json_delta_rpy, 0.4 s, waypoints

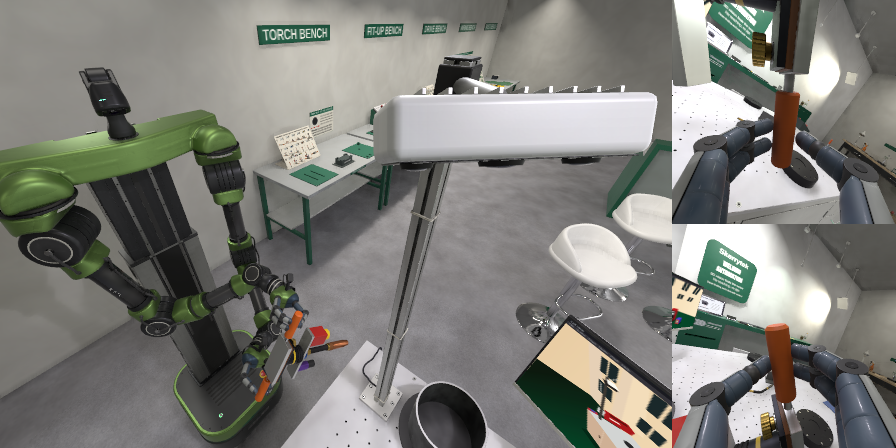R 559 75 1186, 86 -48 19, -51 -74 44, 17, tips 0 -20 144, 12 14 145, -12 15 145. L 523 -45 954, 88 -45 13, -45 -76 47, 24, tips 0 21 145, 12 -20 146, -12 -20 146. Base. Camera 942 -205 1866, -51 62 -59, 77 64 1

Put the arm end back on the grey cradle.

{"right": {"position": {"x": -0.3, "y": -0.9, "z": 3.2}, "rotation": {"roll": 0.4, "pitch": -0.1, "yaw": 0.0}, "grip": 0.02, "thumb": {"thumb_x": 0.0, "thumb_y": 30.9, "thumb_z": -15.9}, "index": {"index_x": 0.0, "index_y": -21.0, "index_z": -9.9}, "middle": {"middle_x": 0.0, "middle_y": -21.0, "middle_z": -9.2}}, "left": {"position": {"x": -0.6, "y": -0.3, "z": 0.4}, "grip": 0.05, "thumb": {"thumb_x": 0.0, "thumb_y": -5.5, "thumb_z": -1.5}, "index": {"index_x": 0.0, "index_y": 4.7, "index_z": -1.6}, "middle": {"middle_x": 0.0, "middle_y": 5.1, "middle_z": -1.5}}, "base": {"forward": -0.1, "left": 0.0, "turn_left": 0.0}}
